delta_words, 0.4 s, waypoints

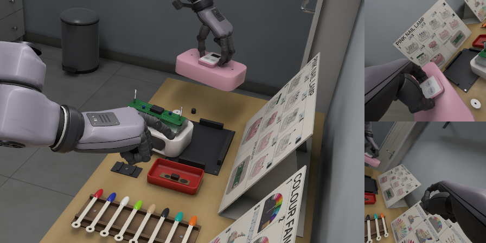R -22 467 620, 44 88 20, 79 -48 37, 0, tips 32 78 95, 26 110 122, 5 41 64, -11 37 59, -27 36 54. L 142 580 1284, -1 100 0, -84 0 54, 46, tips 14 -17 125, 23 -77 125, 5 -77 126, -12 -43 56, -28 -40 51. Base. Camera 759, 5 53 85, 100 -10 0

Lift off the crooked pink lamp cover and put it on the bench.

R right 0 tipaway 0t500501500i500500500m500500500r500500500l500500500 L right 48 down 61 away 54 tipaway 1 ccw 12 close 15t503464489i498519496m500520494r500500500l500501500 B500500500
